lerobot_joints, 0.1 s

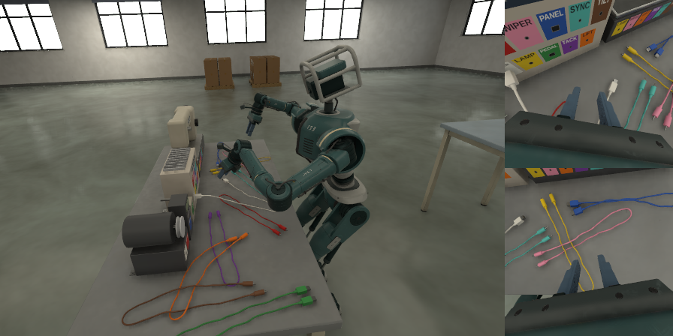R joints 145 97 -121 131 -89 92 26, 355 -370 167, 37 7 -93, 17 -99 0, 33. L joints 70 27 -68 106 -124 74 31, 516 -1 96, 46 -41 -79, -67 -74 0, 33. Torso joints 344. Base. Camera 479 1109 672, -8 -89 -45, -99 11 -3
{"right_j1.pos": 144.9, "right_j2.pos": 97.2, "right_j3.pos": -121.1, "right_j4.pos": 131.0, "right_j5.pos": -88.7, "right_j6.pos": 91.6, "right_j7.pos": 26.1, "right_grip.pos": 30, "left_j1.pos": 69.8, "left_j2.pos": 27.5, "left_j3.pos": -67.6, "left_j4.pos": 106.3, "left_j5.pos": -123.5, "left_j6.pos": 74.0, "left_j7.pos": 31.0, "left_grip.pos": 30, "t1.pos": 344.5, "forward.pos": 0.0, "left.pos": 0.0, "turn_left.pos": 0.0}

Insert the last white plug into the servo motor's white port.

{"right_j1.pos": 144.9, "right_j2.pos": 97.2, "right_j3.pos": -121.1, "right_j4.pos": 131.0, "right_j5.pos": -88.7, "right_j6.pos": 91.6, "right_j7.pos": 26.1, "right_grip.pos": 30, "left_j1.pos": 68.9, "left_j2.pos": 25.1, "left_j3.pos": -68.6, "left_j4.pos": 105.6, "left_j5.pos": -118.9, "left_j6.pos": 70.5, "left_j7.pos": 21.2, "left_grip.pos": 30, "t1.pos": 344.4, "forward.pos": 0.0, "left.pos": 0.0, "turn_left.pos": 0.0}
